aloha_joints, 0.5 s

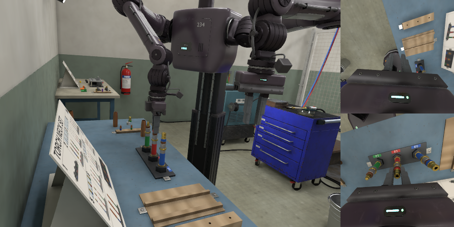R joints 108 -4 -133 103 -43 9 -129, 379 17 141, 0 0 -100, 61 79 0, 19. L joints 120 70 -123 101 -84 9 -23, 449 400 286, 0 0 -100, 63 -78 0, 20. Torso joints 827. Base. Camera 1042 561 434, -79 -57 -25, -60 80 8
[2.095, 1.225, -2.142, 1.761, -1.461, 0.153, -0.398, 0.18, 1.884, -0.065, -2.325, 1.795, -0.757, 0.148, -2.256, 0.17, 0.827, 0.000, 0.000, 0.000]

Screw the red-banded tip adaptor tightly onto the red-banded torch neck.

[2.095, 1.224, -2.142, 1.762, -1.462, 0.153, -0.397, 0.18, 1.823, -0.012, -2.258, 1.781, -0.849, 0.115, -1.887, 0.00, 0.827, 0.000, 0.000, 0.000]
